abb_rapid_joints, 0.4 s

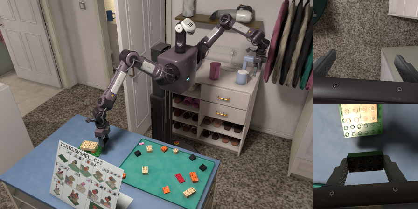R joints 26 139 -115 94 -11 39 44, -94 -663 933, 1 0 -100, -36 93 0, 62. L joints -30 147 32 89 -78 47 126, 491 323 1138, 0 0 -100, 0 100 0, 110. Torso joints 709. Base. Camera 883 -1458 2036, -48 67 -57, 82 57 -3
T_ROB_R: MoveAbsJ [25.6,138.7,-114.7,93.9,-11.1,39.2,43.6], vmax, fine, tool0;
T_ROB_R: g_MoveTo 62.3;
T_ROB_L: MoveAbsJ [-29.7,147.2,32.1,89.1,-77.6,47.1,125.5], vmax, fine, tool0;
T_ROB_L: g_MoveTo 110.0;
Set_torso [708.8];
Set_base [0.0,0.0,0.0];

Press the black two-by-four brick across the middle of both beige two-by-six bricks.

T_ROB_R: MoveAbsJ [34.3,133.8,-128.0,77.5,-7.5,47.5,37.4], vmax, fine, tool0;
T_ROB_R: g_MoveTo 52.5;
T_ROB_L: MoveAbsJ [-29.7,147.3,32.1,89.0,-77.5,47.1,125.5], vmax, fine, tool0;
